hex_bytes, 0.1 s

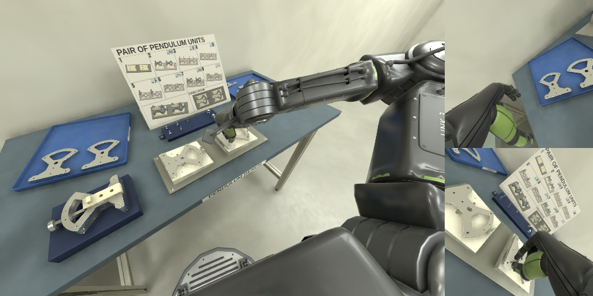R 22 337 356, 17 97 17, -58 -4 82, 0, tips 15 38 124, 16 56 125, 6 44 68, -10 41 61, -22 41 55. L -584 227 139, 0 100 1, 57 1 -82, 80, tips 15 1 124, 24 -95 125, 7 -94 125, -10 -40 66, -22 -39 60. Base. Camera 408, 0 74 68, 100 0 0

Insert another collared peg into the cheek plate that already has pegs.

80A7F580A800800800FFE80080080080080080080080080080080080080080080080080080080080080029A800800800800800800800800800800800800800800800800800800
